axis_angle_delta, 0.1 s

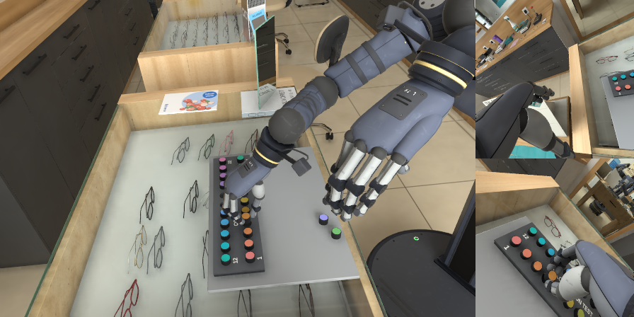R 658 -155 849, 2 0 -100, 99 -13 2, 15, tips 15 33 125, 24 62 125, 6 62 125, -10 41 61, -22 40 55. L 600 112 1116, 0 0 -100, -100 0 0, 96, tips 15 12 123, 21 -106 124, 4 -106 125, -13 -107 122, -28 -104 102. Base. Camera 886 356 1435, -32 -73 -61, -88 46 -9

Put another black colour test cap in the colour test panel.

right position: 0.0 0.0 -0.2; rotation: 0.69 -0.08 -0.72 0.1; gripper: 0.0; thumb: 0.1 0.4 -0.1; index: -0.1 -0.2 -0.1; middle: 0.0 -0.2 -0.1; ring: 0.0 0.0 0.0; little: 0.0 -0.1 0.0
left position: 0.0 0.0 0.0
base: 0.0 0.0 0.0
